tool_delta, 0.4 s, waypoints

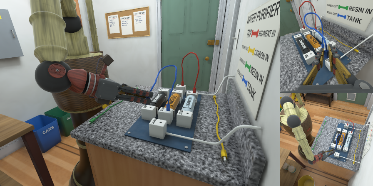R 7 193 465, 79 42 44, 49 -3 -87, 14. Base. Camera 357, -2 36 93, 100 6 0

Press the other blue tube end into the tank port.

R491532527509546500486 B500500500
